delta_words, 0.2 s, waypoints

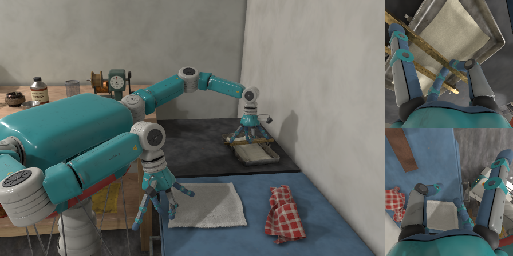R -54 542 714, 22 97 -12, -64 24 73, 31, tips 0 -22 123, 93 0 111, 0 22 123, -93 0 111. L 276 635 1373, 4 99 -13, 26 -14 -95, 4, tips 0 11 122, 90 0 114, 0 -7 122, -89 0 114. Base. Camera 698, 1 39 92, 100 -3 0

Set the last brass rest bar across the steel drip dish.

R left 1 cw 1 open 1t500501500i503500497m500500500r497500497 L right 1 down 2 tipaway 0 close 4t500473479i495500504m500535465r506500504 B500500500
